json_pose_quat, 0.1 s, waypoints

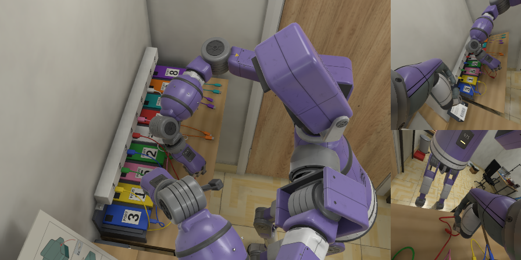R 367 -6 973, 4 -2 -100, -92 40 -4, 0, tips 14 40 105, 20 48 107, 7 45 63, -10 43 55. L 392 234 1263, 0 0 -100, -71 70 0, 5, tips 17 -32 106, 18 -62 108, 6 -43 74, -10 -41 66. Base. Camera 256 595 2078, 10 -57 -82, -98 -17 0
{"right": {"position": [0.367, -0.006, 0.973], "rotation": [0.011, -0.547, 0.837, -0.017], "gripper": 0.000, "thumb": [0.014, 0.040, 0.105], "index": [0.020, 0.048, 0.107], "middle": [0.007, 0.045, 0.063], "ring": [-0.010, 0.043, 0.055]}, "left": {"position": [0.392, 0.234, 1.263], "rotation": [0.002, 0.385, -0.923, 0.000], "gripper": 0.005, "thumb": [0.017, -0.032, 0.106], "index": [0.018, -0.062, 0.108], "middle": [0.006, -0.043, 0.074], "ring": [-0.010, -0.041, 0.066]}, "base": [0.000, 0.000, 0.000]}

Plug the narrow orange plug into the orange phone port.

{"right": {"position": [0.362, -0.041, 0.932], "rotation": [0.011, -0.569, 0.822, -0.016], "thumb": [0.019, 0.046, 0.103], "index": [0.021, 0.043, 0.103], "ring": [-0.010, 0.042, 0.056]}, "left": {"position": [0.391, 0.233, 1.264], "rotation": [0.002, 0.391, -0.920, -0.002], "gripper": 0.006, "thumb": [0.018, -0.032, 0.107], "middle": [0.006, -0.043, 0.073]}}
